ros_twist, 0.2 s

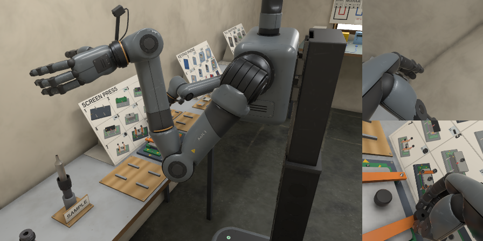R 518 -137 863, -1 0 -100, 85 52 -1, 17, tips 16 31 123, 25 64 125, 6 64 124, -13 41 58. L 484 431 1347, 98 6 -17, 9 -98 16, 96, tips 17 13 122, 29 -106 123, 6 -107 125, -18 -107 121. Base. Camera -34 920 1545, 34 -81 -48, -93 -37 -3

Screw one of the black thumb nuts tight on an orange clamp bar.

right_twist: {linear: {x: 0.004, y: 0.006, z: 0.000}, angular: {x: 0.00, y: -0.06, z: -2.11}}
right_gripper: {position: 0.002}
right_thumb: {thumb_x: -0.003, thumb_y: -0.010, thumb_z: 0.005}
right_index: {index_x: 0.000, index_y: 0.000, index_z: 0.000}
right_middle: {middle_x: 0.000, middle_y: 0.000, middle_z: 0.000}
right_ring: {ring_x: -0.001, ring_y: 0.004, ring_z: -0.005}
left_twist: {linear: {x: 0.000, y: 0.000, z: 0.000}, angular: {x: 0.00, y: 0.00, z: 0.00}}
left_gripper: {position: 0.096}
left_thumb: {thumb_x: 0.000, thumb_y: 0.000, thumb_z: 0.000}
left_index: {index_x: 0.000, index_y: 0.000, index_z: 0.000}
left_middle: {middle_x: 0.000, middle_y: 0.000, middle_z: 0.000}
left_ring: {ring_x: 0.000, ring_y: 0.000, ring_z: 0.000}
cmd_vel: {linear: {x: 0.000, y: 0.000}, angular: {z: 0.00}}
